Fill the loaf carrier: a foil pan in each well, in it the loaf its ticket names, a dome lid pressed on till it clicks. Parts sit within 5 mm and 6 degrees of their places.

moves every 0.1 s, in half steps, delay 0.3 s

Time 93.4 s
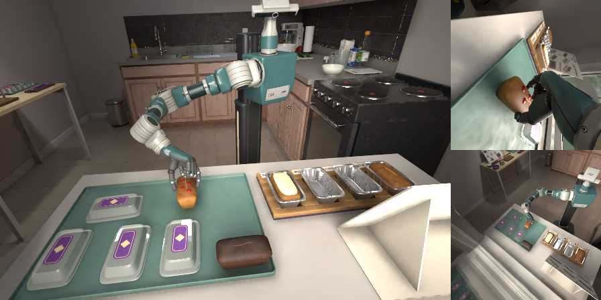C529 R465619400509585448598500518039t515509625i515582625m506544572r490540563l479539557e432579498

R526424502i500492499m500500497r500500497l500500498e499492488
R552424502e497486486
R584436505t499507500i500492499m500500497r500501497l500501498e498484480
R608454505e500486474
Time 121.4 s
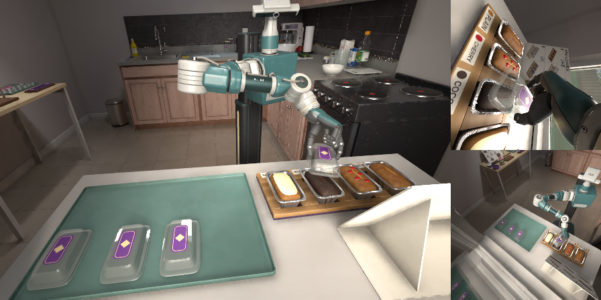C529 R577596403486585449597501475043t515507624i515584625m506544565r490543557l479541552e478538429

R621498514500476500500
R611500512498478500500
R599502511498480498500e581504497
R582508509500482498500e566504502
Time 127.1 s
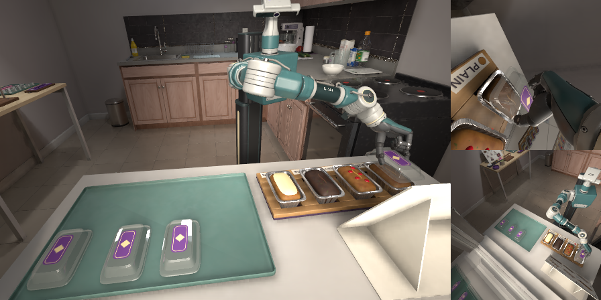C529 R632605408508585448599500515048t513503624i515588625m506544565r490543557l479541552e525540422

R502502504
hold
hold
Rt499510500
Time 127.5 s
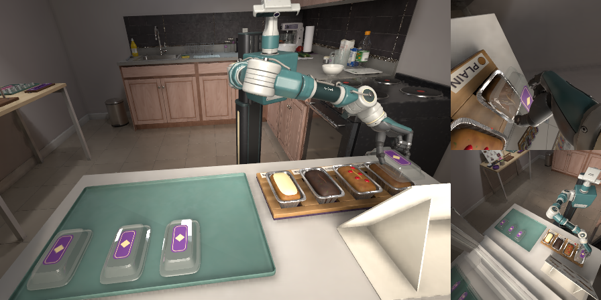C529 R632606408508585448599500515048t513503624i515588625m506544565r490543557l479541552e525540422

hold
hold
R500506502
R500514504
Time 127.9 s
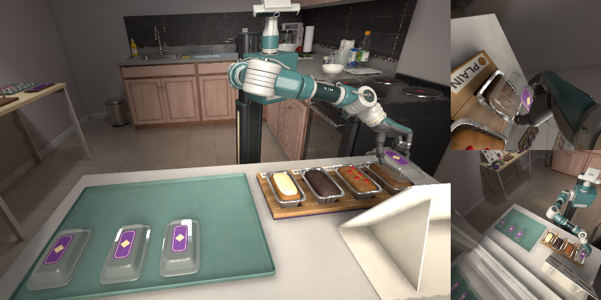C529 R632606408508585448599500515048t512503624i515588625m506544565r490543557l479541552e525541422

R498524504
R498530504
R500528502500502500500
R502522502
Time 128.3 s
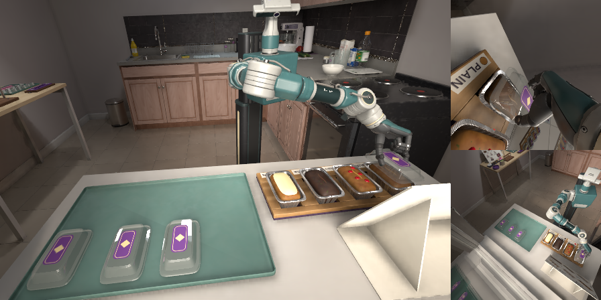C529 R632608408508585448599500515048t512503624i515588625m506544565r490543557l479541552e525542422

R502514502
R500510502
R500510502
R500510502
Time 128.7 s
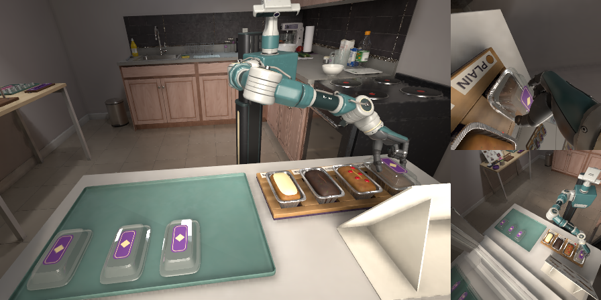C529 R632613408508585448599500515048t512503624i515588625m506544565r490543557l479541552e526546421

R500510502
R500512502
R498518502500500502500
R498524502t503511501
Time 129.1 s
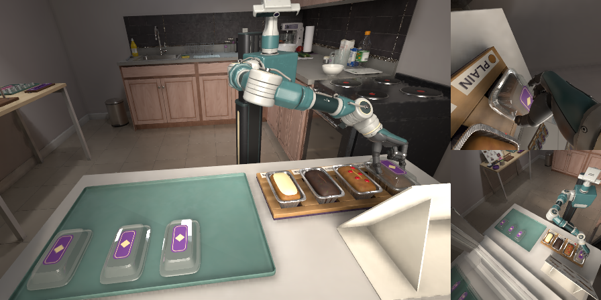C529 R632615408508585448599500515048t511503624i515588625m506544565r490543557l479541552e526547421

R498528502
R498532500
R498534500t507511501
R496534500
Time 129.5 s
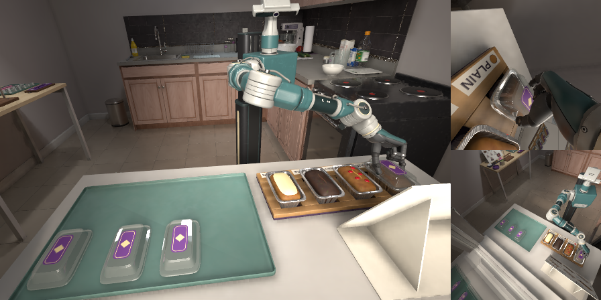C529 R632616409509584447599499515048t509503623i513587625m506544565r490543557l479541552e526548421

hold
hold
R496524498
R498514498e502494500
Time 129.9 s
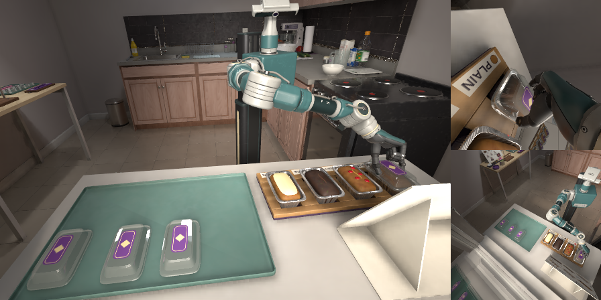C529 R632616409509584446599498515049t508502623i512587625m506544565r490543557l479541552e526549421

R498504498e506484503
R498498500e502486502
R500498504t503512501e498498500
Re502498500
R501502506
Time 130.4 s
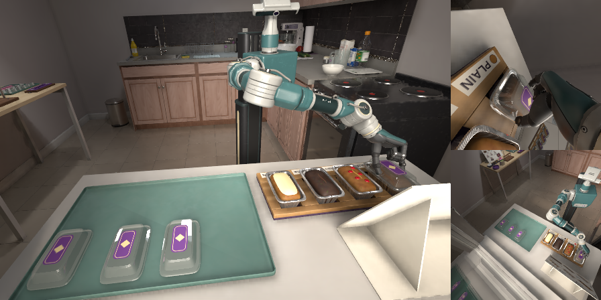C529 R632616409508584447599499515049t511502624i514587625m506544565r490543557l479541552e526547421

hold
hold
hold
R501502506
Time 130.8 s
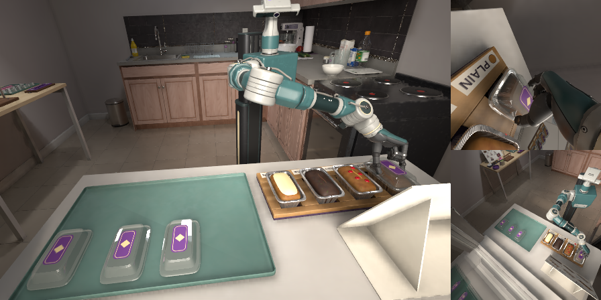C529 R632615409508585447599500515048t512503624i515587625m506544565r490543557l479541552e527546421

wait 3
Rt500506500i500495500
Rt501500500i500499500
Rt500499500i500501500
Rt501499500i501502500
Rt501498500i501503500
Rt501498500i500503500
Rt502494500i500509500m500499504r500499502l500499502
Rt502496500i501510500m500500506r500500504l500500503
Rt502499500i500505500m500500506l500499504
R500498502i501500500m500500506r499499504l500499503
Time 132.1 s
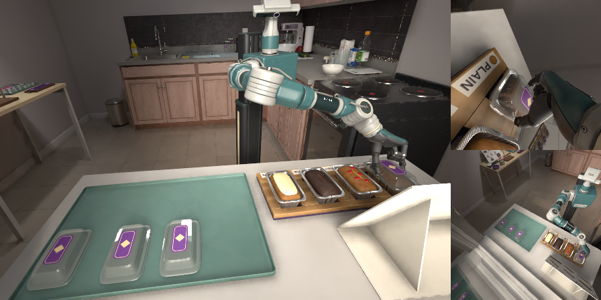C529 R632616409507585448599500515053t512499624i514590625m506544565r490543557l479541552e527546421

Rt501501501l500499502
Rr500500502l500500502
R500492502i500499500m500500501r500500502l500500502
R500480502r500500502
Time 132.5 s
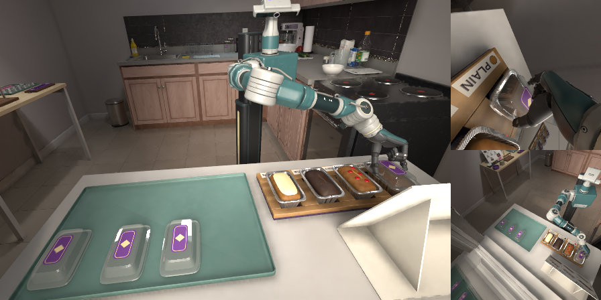C529 R632616409507585448599500515059t514497624i515597625m506544572r490542562l478540556e527546421

R500462502
R498442502r500499501
R476432498r500499501l501499501
R441432489
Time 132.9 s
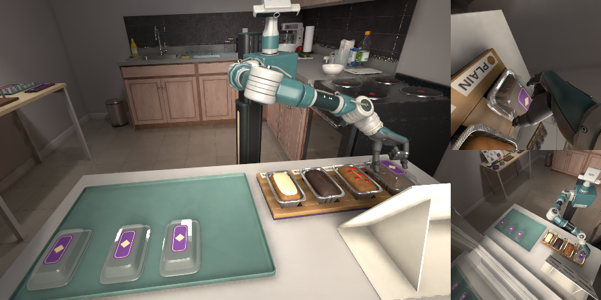C529 R632613409507585448599500515058t515497625i515596625m506544574r490541564l478540558e526545421

R408446476r500500501e405468502
R388468470e389480507
R380486470498502500500e380494514
R378496470
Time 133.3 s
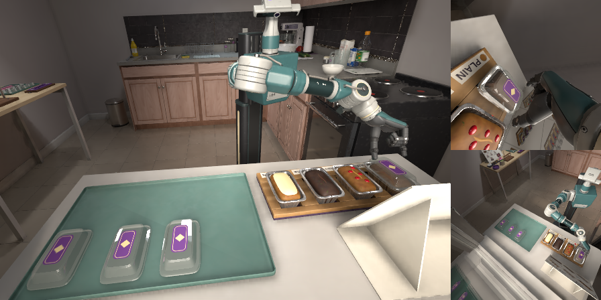C529 R624599407508585447599500515058t515497625i515596625m506544574r490540565l479539559e519538422

R380498470
R378500468
R378502470e390518545
R378500470498502500500e395520553
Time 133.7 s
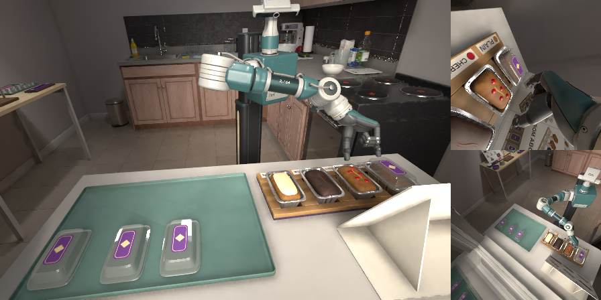C529 R597596399508584446599500514058t515497625i515596625m506544574r490541566l479539559e493536425

R380500470
R378500468
R378500468
R378500468
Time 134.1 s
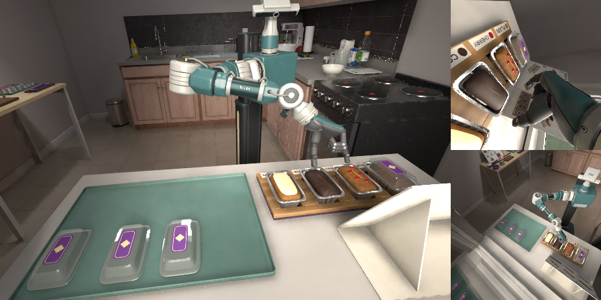C529 R571596392508584446599499513058t515497625i515596625m506544574r490541566l479539559e468540434

R380500468498502502500
R382500470
R392498473
R404500476
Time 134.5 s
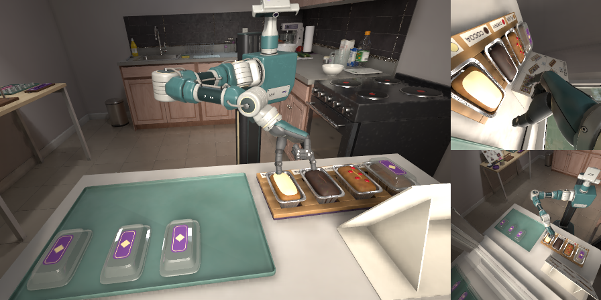C529 R544596384507584446599500513058t515497625i515596625m506544574r490541566l479539559e450549449

R419500479
R435498484498500500500
R453498490
R468498493
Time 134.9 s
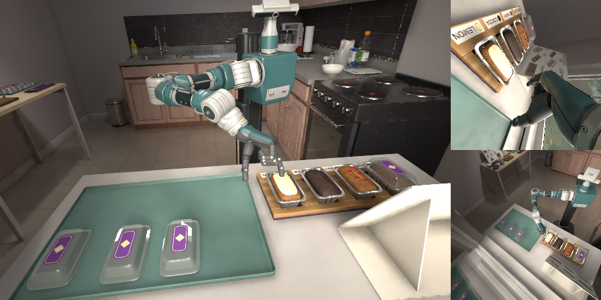C529 R521596378507583445599500512058t515497625i515596625m506544574r490541566l479539559e442555460

R484498497
hold
hold
hold
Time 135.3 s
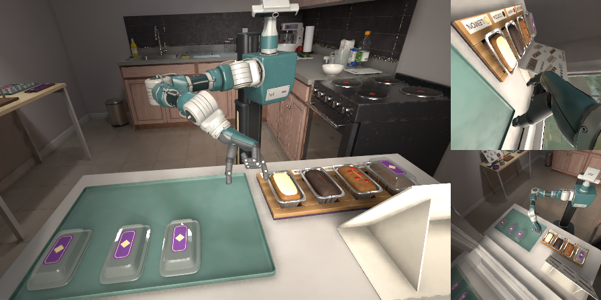C529 R512596375507583445599500512058t515497625i515596625m506544574r490541566l479539559e439557464

B500498500
B499494500
B498488500
B497482499
B496476499
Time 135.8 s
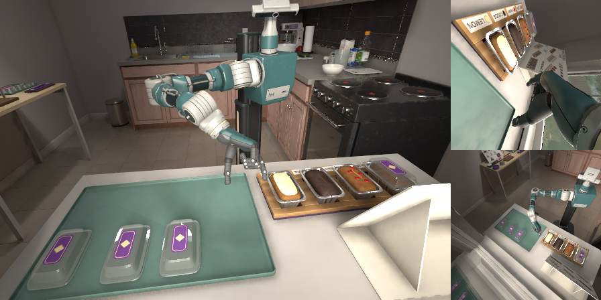C529 R511596375507583445599500512058t515497625i515596625m506544574r490541566l479539559e438557464

B495471499
B494466499
B493461498
B493458498
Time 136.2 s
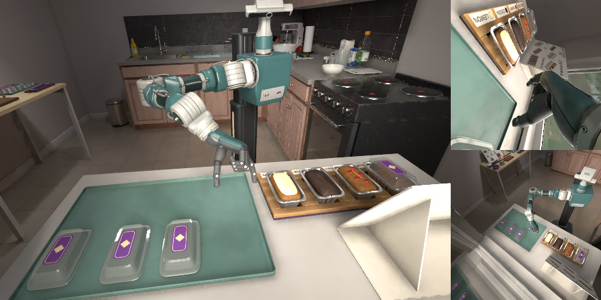C529 R503596372507583445599500512058t515497625i515596625m506544574r490541566l479539559e432557462

B492455498
B492453498
B492452498
B492451498
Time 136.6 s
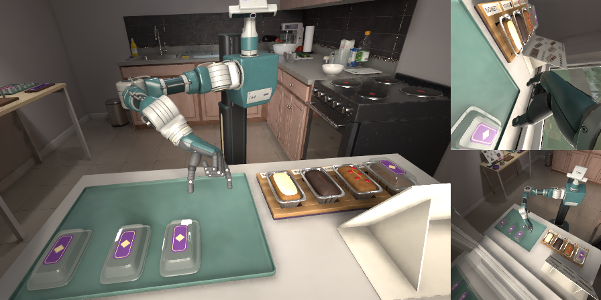C529 R485596367506583445599500511058t515497625i515596625m506544574r490541566l479539559e416557457

B492452499
B492453499
B492455498
B493457498
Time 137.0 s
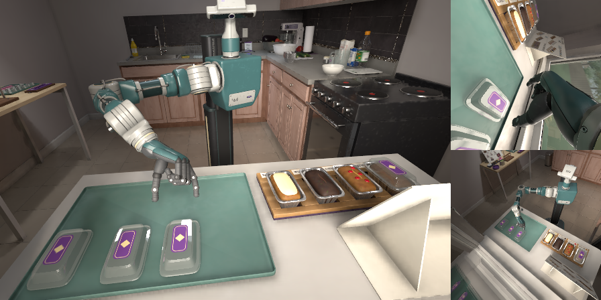C529 R465596360506583445599500511058t515497625i515596625m506544574r490541566l479539559e396557450

B493460498
B494464499
B495469499
B496474499
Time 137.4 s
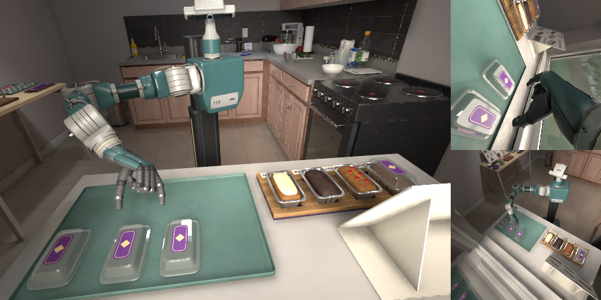C529 R445596353506583445599500510058t515497625i515596625m506544574r490541566l479539559e377557444

B497480499
B498486500
B498492500
hold
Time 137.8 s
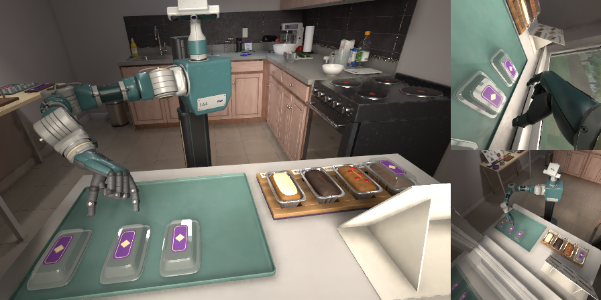C529 R432596349506583445599500510058t515497625i515596625m506544574r490541566l479539559e363557439

R500498504
hold
hold
hold
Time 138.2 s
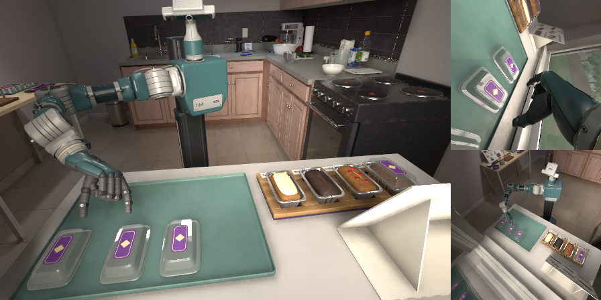C529 R429596348506583445599500510058t515497625i515596625m506544574r490541566l479539559e359557438

hold
hold
R502504504
R504512502
